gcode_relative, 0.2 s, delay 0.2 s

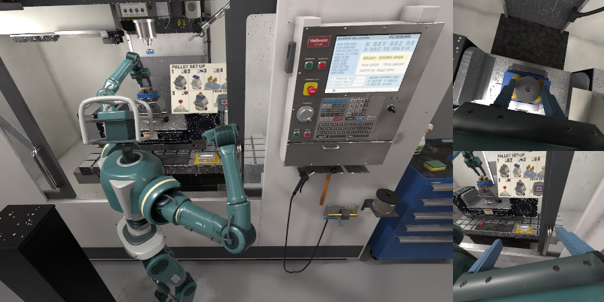R 334 -210 1453, 52 76 -40, 85 -50 17, 110. L 418 630 1443, 31 33 -89, 73 -69 0, 51. Base. Camera -171 -826 1886, 55 63 -55, 74 -67 -3

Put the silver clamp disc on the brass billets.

T2 G91 G1 X0.0 Y-0.1 Z-1.5 A0.0 B0.0 C0.0 S41.1
